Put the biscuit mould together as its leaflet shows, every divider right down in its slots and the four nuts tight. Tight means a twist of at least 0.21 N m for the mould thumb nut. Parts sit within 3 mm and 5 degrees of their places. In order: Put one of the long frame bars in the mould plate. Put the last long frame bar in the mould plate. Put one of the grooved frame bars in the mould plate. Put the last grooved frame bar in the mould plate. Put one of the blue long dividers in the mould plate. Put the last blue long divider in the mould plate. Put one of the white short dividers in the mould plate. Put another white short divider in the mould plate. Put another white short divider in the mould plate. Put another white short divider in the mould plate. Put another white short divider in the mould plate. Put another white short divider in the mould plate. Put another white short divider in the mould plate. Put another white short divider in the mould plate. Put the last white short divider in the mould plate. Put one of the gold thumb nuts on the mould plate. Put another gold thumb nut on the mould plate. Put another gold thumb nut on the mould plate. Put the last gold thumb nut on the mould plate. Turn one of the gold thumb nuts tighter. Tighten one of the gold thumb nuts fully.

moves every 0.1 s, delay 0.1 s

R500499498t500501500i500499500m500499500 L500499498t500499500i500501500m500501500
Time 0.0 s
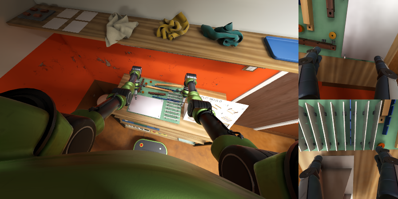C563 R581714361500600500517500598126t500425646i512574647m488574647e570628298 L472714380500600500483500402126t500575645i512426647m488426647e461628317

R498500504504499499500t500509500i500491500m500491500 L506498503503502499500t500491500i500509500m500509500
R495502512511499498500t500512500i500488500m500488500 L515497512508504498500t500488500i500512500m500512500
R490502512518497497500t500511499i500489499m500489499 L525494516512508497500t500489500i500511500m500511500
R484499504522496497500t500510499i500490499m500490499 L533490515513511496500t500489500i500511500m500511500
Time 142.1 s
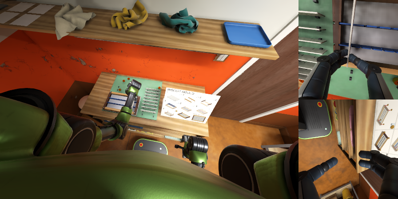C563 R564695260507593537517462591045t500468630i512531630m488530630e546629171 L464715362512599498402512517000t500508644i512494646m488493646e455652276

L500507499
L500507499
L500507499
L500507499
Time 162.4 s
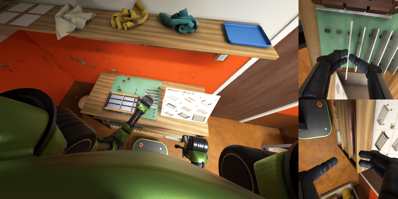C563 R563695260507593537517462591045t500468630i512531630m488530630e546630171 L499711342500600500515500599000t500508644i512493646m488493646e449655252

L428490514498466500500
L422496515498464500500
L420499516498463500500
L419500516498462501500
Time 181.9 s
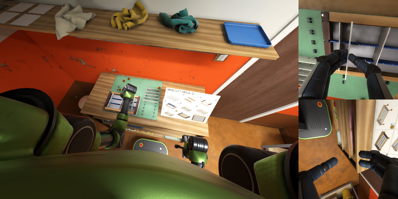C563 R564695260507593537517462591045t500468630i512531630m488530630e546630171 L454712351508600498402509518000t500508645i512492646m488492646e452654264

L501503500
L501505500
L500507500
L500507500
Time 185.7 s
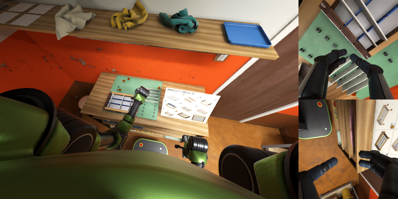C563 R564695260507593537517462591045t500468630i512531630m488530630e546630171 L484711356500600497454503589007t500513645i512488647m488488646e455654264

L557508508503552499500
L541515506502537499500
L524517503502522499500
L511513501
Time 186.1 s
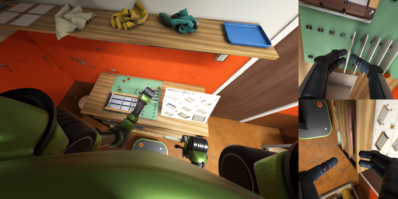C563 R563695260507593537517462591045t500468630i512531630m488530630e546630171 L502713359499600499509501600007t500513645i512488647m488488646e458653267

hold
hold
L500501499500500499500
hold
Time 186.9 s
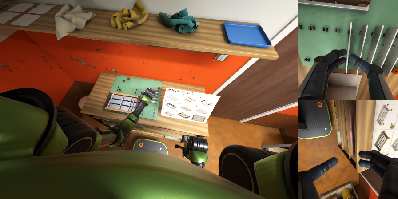C563 R563695260507593537517462591045t500468630i512531630m488530630e546630171 L505717359500600500518500598007t500513645i512488647m488488646e458653267

L499515500
L499511500
L500506500
hold
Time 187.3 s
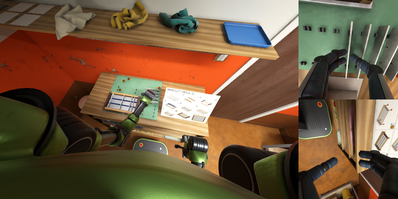C563 R564695260507593537517462591045t500468630i512531630m488530630e546630171 L504721359500600500518500598007t500513645i512488647m488488646e458653268

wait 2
Lt500495500i500505500m500504500
hold
Lt500495500i500505500m500504500
Lt500499500i500501500m500505500
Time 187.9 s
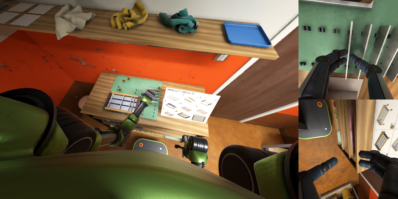C563 R563695260507593537517462591045t500468630i512531630m488530630e546630171 L504721359500600500518500598002t500510646i512491647m488491646e458653268

Lt500497499i500502499m500501500
Lt500493497i500505498m500504498
Lt500489494i500508496m500506496
Lt500489494i500509496m500508496
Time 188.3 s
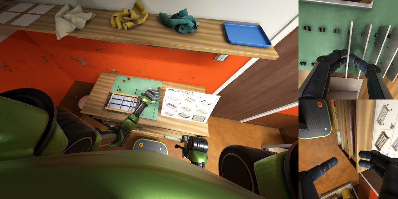C563 R563695260507593537517462591045t500468630i512531630m488530630e546630171 L504721359500600500518500598000t500509646i512492647m488492647e458653268

L499495499i500509496
L500486499t500490496
L498472499500498500500
L494458499500496500500
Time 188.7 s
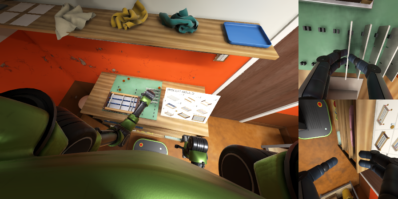C563 R563695260507593537517462591045t500468630i512531630m488530630e546630171 L504721359500600500518500598000t500507645i512492647m488492646e458653268

L481455498499485500500
L461464496498470500500
L443478493497455500500
L431490492497446499500
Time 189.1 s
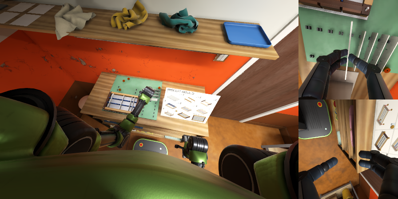C563 R563695260507593537517462591045t500468630i512531630m488530630e546630171 L500708359500600500506500600000t500507645i512492647m488492646e457654266

L425496492497441499500
L422499492497439499500
L422500492497438499500
L423501492497439499500
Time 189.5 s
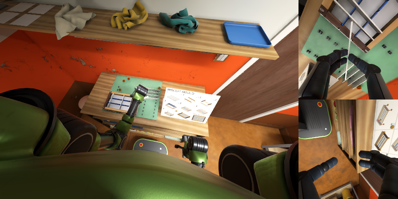C563 R564695260507593537517462591045t500468630i512531630m488530630e546630171 L479706356503600497450504587000t500507645i512492647m488492646e454654263

L426503492498441499500
L432506492498446499500
L446511493499457499500
L464518495499472499500
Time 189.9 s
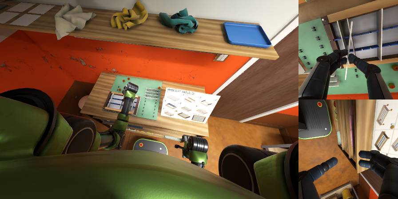C563 R564695260507593537517462591045t500468630i512531630m488530630e546630171 L459706354507600497412508547000t500507645i512492647m488492646e452654263

L481519497499485500500
hold
hold
hold
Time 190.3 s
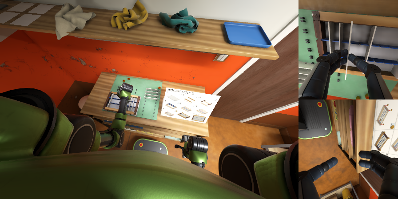C563 R564695260507593537517462591045t500468630i512531630m488530630e546630171 L448712353509600499402509518000t500507645i512492647m488492646e451654265

hold
hold
L500500500500500501500
L501501501501500503500
L501503501
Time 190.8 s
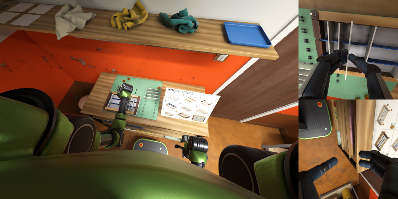C563 R564695260507593537517462591045t500468630i512531630m488530630e546630171 L447712353509600498402509517000t500507645i512492647m488492646e451654265

L501505501
L501506500
L500507499
L500507499
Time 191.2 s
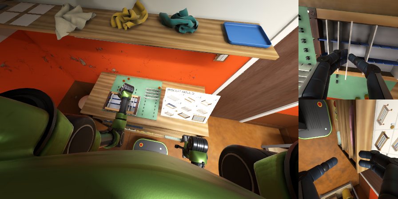C563 R564695260507593537517462591045t500468630i512531630m488530630e546630171 L448713353506600499402506517000t500507645i512492647m488492646e451654265

L500508499
L500507499
L500507500
L500507500
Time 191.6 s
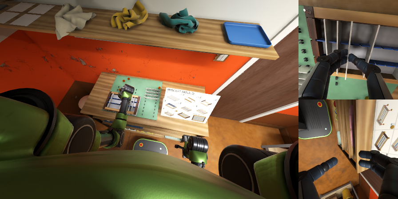C563 R564695260507593537517462591045t500468630i512531630m488530630e546630171 L448716353506600499402506517000t500507645i512492647m488492646e451654265

L500507500
L500507499
L500507499
L500506499
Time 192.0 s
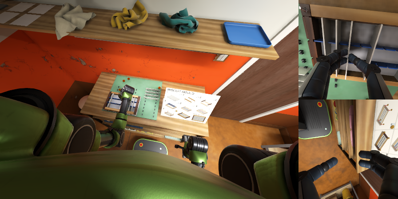C563 R564695260507593537517462591045t500468630i512531630m488530630e546630171 L448718353506600499402506517000t500507645i512492647m488492646e451654265

hold
hold
hold
L500500500
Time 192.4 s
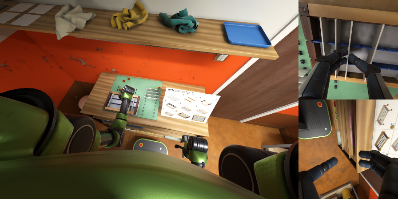C563 R564695260507593537517462591045t500468630i512531630m488530630e546630171 L448719353506600499402506517000t500507645i512492646m488492646e451654266

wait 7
Lt500491496
Lt500496498i500504498m500504498
Lt500501500i500499500m500499500
Lt500502500i500498500m500498500
Lt500503500i500497500m500497500
Lm500497500
Li500498500m500498500
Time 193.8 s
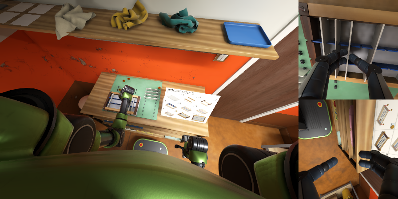C563 R564695260507593537517462591045t500468630i512531630m488530630e546630171 L448719353506600499402506517004t500510645i512490646m488489646e451654265

Lt500502500
hold
L500496499
L500492499
L500485499
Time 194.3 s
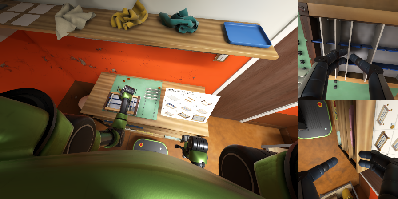C563 R564695260507593537517462591045t500468630i512531630m488530630e546630171 L448719353506600499402506517007t500512645i512488647m488488646e451654265

L500478499
L510478502500508501500
L527484506500521501500
L547491511500536502500
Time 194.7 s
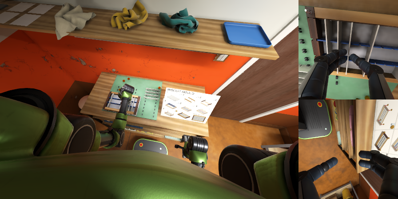C563 R564695260507593537517462591045t500468630i512531630m488530630e546630171 L448714353506600499402506518007t500513645i512488647m488488646e451654265

L564495515501549502500
L574496518501556502500
L580497519502561501500
L582497519502562501500
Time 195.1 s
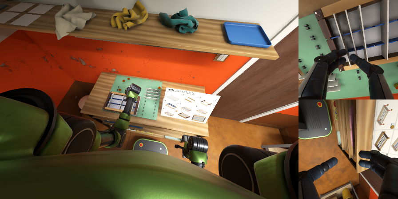C563 R564695260507593537517462591045t500468630i512531630m488530630e546630171 L464712357503600497419504558007t500513645i512488647m488488646e453654266

L582497519502563500500
L581498519503562500500
L579501519503561499500
L565508516503550499500
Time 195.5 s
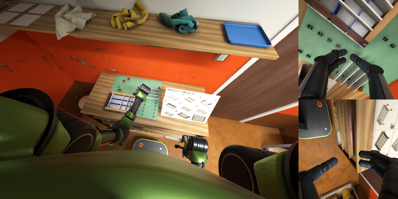C563 R564695260507593537517462591045t500468630i512531630m488530630e546630171 L489711363500600497471503596007t500513645i512488647m488488646e458653270

L545515511502535499500
L525517506502520499500
L511513502
hold
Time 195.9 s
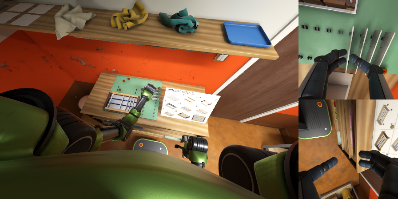C563 R563695260507593537517462591045t500468630i512531630m488530630e546630171 L505715368499600500515501599007t500513645i512488647m488488646e462651275

hold
L500500499500500499500
hold
hold
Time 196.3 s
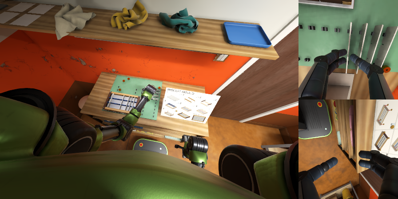C563 R564695260507593537517462591045t500468630i512531630m488530630e546630171 L507716368500600500518500598007t500513645i512488647m488488646e462651275

L499500500
L499505499
L498510499
L498513499
L499513499
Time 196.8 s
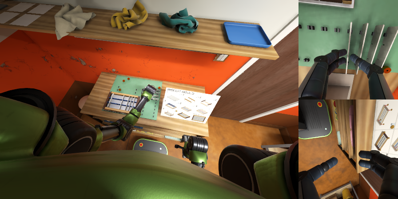C563 R563695260507593537517462591045t500468630i512531630m488530630e546630171 L507717368500600500518500598007t500513645i512488647m488488646e462651275

L499510499
hold
hold
hold
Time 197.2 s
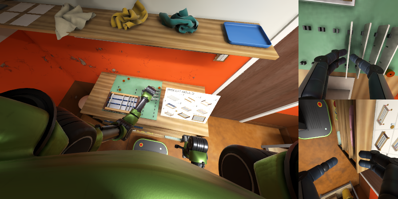C563 R563695260507593537517462591045t500468630i512531630m488530630e546630171 L506721368500600500518500598007t500513645i512488647m488488646e462651276

hold
Lt500496500i500504500m500503500
Li500505500m500504500
Lt500496500i500505500m500504500
Lt500495500i500505500m500504500
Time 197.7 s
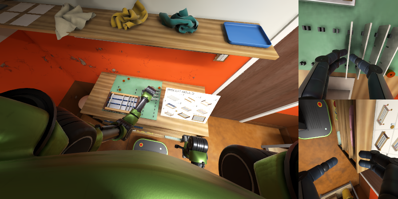C563 R563695260507593537517462591045t500468630i512531630m488530630e546630171 L506721368500600500518500598003t500510645i512491647m488490646e462651276

Lt500501500i500500499m500505500
Lt500498499i500503499m500501500
Lt500493497i500506497m500504498
Lt500489495i500508497m500506497
